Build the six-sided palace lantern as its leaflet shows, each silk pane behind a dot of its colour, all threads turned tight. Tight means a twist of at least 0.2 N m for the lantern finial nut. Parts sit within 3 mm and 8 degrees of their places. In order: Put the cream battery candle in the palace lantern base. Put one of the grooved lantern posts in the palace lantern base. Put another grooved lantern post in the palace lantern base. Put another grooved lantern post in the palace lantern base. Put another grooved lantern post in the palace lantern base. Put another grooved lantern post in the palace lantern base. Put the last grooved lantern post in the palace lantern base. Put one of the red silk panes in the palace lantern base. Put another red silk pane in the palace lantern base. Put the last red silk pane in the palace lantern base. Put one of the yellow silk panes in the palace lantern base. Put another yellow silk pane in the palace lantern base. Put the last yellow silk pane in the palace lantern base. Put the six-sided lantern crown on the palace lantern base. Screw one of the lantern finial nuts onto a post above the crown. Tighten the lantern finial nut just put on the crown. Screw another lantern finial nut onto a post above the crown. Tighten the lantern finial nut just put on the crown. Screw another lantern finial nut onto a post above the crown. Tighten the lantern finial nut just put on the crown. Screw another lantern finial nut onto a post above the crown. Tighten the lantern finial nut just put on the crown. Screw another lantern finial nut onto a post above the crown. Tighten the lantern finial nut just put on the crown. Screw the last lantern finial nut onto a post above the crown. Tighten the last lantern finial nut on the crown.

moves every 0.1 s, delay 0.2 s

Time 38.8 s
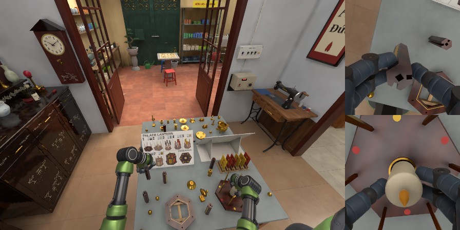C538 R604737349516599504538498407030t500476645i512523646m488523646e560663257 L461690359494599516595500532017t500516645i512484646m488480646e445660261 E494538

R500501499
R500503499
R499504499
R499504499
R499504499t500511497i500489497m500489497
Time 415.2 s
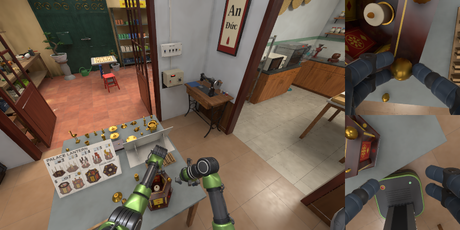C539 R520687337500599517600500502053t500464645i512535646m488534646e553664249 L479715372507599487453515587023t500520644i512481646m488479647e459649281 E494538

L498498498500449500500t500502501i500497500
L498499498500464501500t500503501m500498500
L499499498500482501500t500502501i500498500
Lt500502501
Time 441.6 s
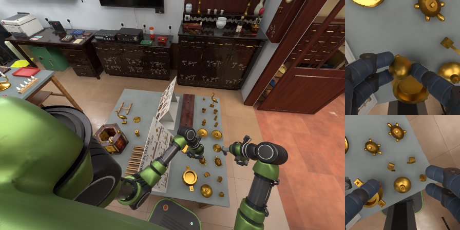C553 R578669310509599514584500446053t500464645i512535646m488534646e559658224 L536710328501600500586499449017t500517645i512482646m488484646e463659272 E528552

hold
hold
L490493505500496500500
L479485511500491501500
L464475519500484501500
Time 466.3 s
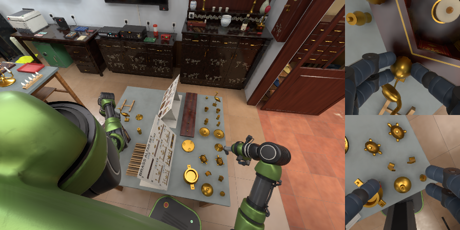C553 R579669309510599514584500445053t500464645i512535646m488534646e559658224 L394710394521598502403521490016t500517645i512484647m488484647e435641316 E528553

L501499500501566500500
L500498500501546501500
L500498499501524500500
hold
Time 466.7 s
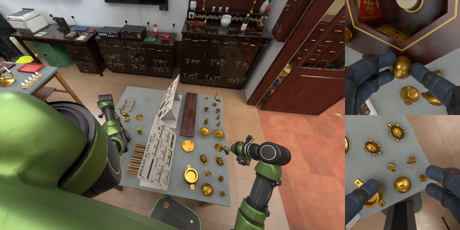C553 R579669309510599514584500445053t500464645i512535646m488534646e559658223 L394710394516598485427521565016t500517645i512484646m488484647e435643313 E528553

hold
hold
L500499499500500500500
hold
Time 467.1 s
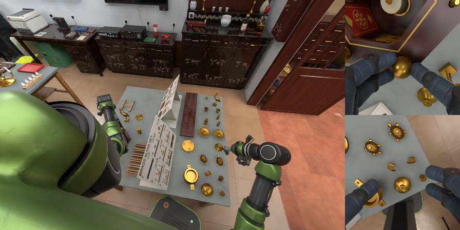C553 R579669309510599514584500445053t500464645i512535646m488534646e559658223 L394710395512598483443521580016t500517645i512484646m488484647e435643312 E528553

hold
hold
L500499498500497499500t500490496i500511496m500511496
L500498497500493498500t500496499i500505499m500505499
L500498497500484498500t500501500i500499500m500499500
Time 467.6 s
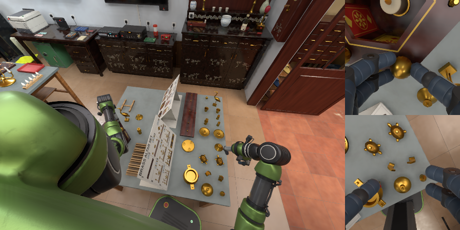C553 R579669309510599514584500445053t500464645i512535646m488534646e559658224 L394710395511598483443520580016t500517645i512484646m488484647e435643313 E528553

L499499497500473499500t500502500i500498500m500498500
L499499496499455499500t500503500i500497500m500497500
L500499496499441500500t500503500i500496500m500497500
L500499496499431500500t500505500i500495500m500496499
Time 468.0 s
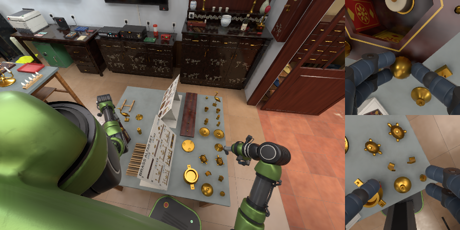C553 R579669309510599514584500445053t500464645i512535646m488534646e559658224 L394710394516598486428521566021t500519645i512483647m488480647e435643313 E528553

L500499496500428501500t500503500
L501499496500427501500t500502500
L501499496499428501500m500499500
L502498497499428500500i500499500
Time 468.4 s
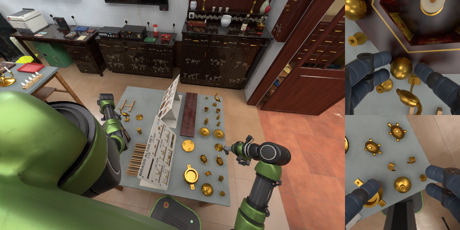C553 R579669309510599514584500445053t500464645i512535646m488534646e559658224 L394710394522598499402522503029t500523645i512478647m488477647e435641315 E528553

L502499497499428500500
L502498497499427500500
L502499497499427500500
L503498498499428499500
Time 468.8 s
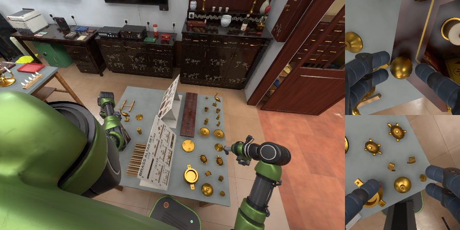C553 R579669309510599514584500445053t500464645i512535646m488534646e559658224 L394710394514598516435522427030t500524645i512477647m488476647e433638319 E528553

L503498498499428499500
L502498499499428499500
L502498500499428500500
L502499500500428500500
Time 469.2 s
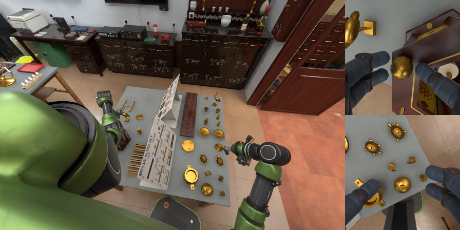C553 R579669309510599514584500445053t500464645i512535646m488534646e559658224 L395710394495598520525521405030t500524645i512477647m488476647e430635322 E528553

L502499500500427500500
L501499500500427499500
L501498500500427499500
L500498500500428499500
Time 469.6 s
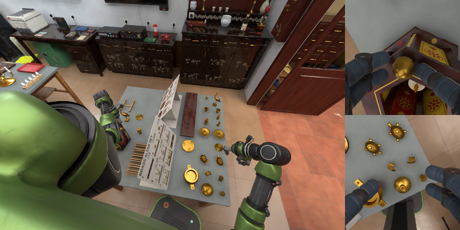C553 R579669309510599514584500445053t500464645i512535646m488534646e559658224 L395710394481598509588521458030t500524645i512477647m488476647e429636320 E528553

L500499500500428499500
L499499500501428499500
L499499500501427499500
L499499499501427500500
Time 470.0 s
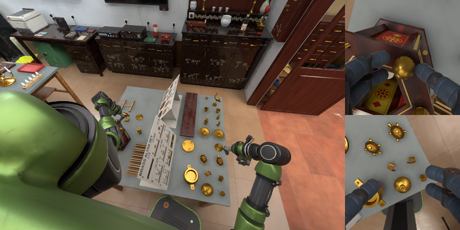C553 R579669309510599514584500445053t500464645i512535646m488534646e559658224 L395710394480598492593521531030t500524645i512477647m488476647e430638317 E528553

L499499499501428500500
L499499499502428500500
L498499499502432500500
L499499499502452501500
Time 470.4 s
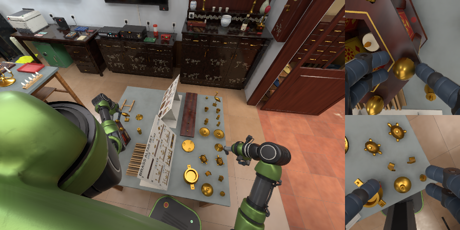C553 R579669309510599514584500445053t500464645i512535646m488534646e559658224 L394710394496598480525521595030t500524645i512477647m488476647e433643312 E528553

hold
L501500499501492501500
hold
hold
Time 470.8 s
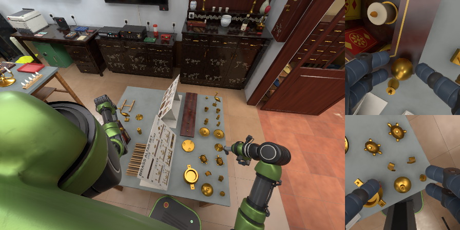C553 R579669309510599514584500445053t500464645i512535646m488534646e559658224 L394710394505598482473519595030t500524645i512477647m488476647e435644311 E528553

hold
L501498499500502500500t500497500i500505500m500504500
L501497499500505500500t500496500m500505500
L502497499500510500500t500496500i500505500m500505500
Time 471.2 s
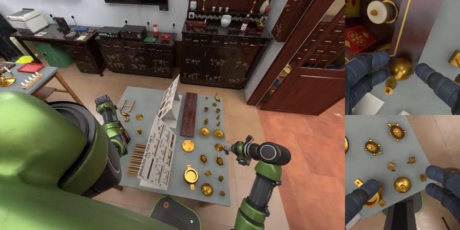C553 R579669309510599514584500445053t500464645i512535646m488534646e559658224 L394710395505598483473518594030t500524645i512477647m488476647e435644311 E528553

L501498499500515500500t500496500i500505500m500505500
L502499499500526500500t500496500i500505500m500505500
L502499499500537500500t500501500i500505500m500502500
L502499498500551500500t500498499i500502499m500502499
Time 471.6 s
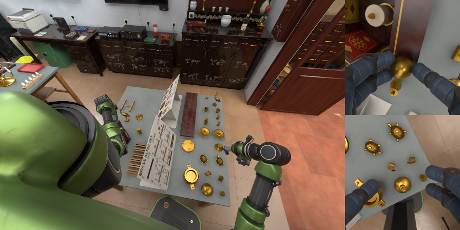C553 R579669309510599514584500445053t500464645i512535646m488534646e559658224 L394709395503598482485518597020t500519645i512483647m488482647e435644311 E528553

L502499498500561500500t500492497i500506497m500505498
L503499498500567499500t500489496i500507497m500507497
L503499498500570499500t500488496
L503499497500570499500t500488496i500506498m500508497
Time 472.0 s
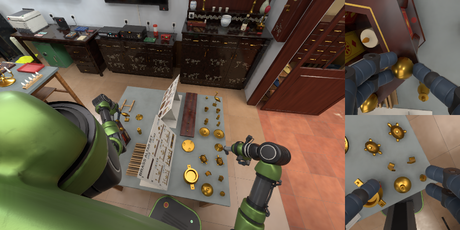C553 R579669309510599514584500445053t500464645i512535646m488534646e559658224 L395710395489598484553519583017t500519645i512486646m488483646e432642313 E528553

L502498497500571499500t500487495i500507497m500510497
L501498496500570499500t500487495i500508497
L501498496500570499500
L500498496500570499500
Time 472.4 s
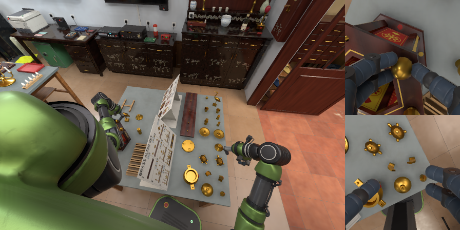C553 R579669309510599514584500445053t500464645i512535646m488534646e559658223 L395710394481598497597519514016t500518645i512486646m488483646e429637318 E528553

L500498496500570500500
L499498496500570500500
L498498496500570500500
L498498496499571500500
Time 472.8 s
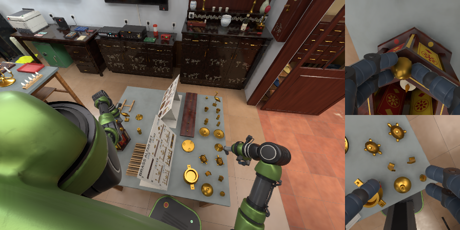C553 R579669309510599514584500445053t500464645i512535646m488534646e559658223 L395710394486598512575519437016t500518645i512486646m488484646e428634322 E528553

L497498497499571501500
L497498498500571501500
L497498498500570501500
L497498499500570501500
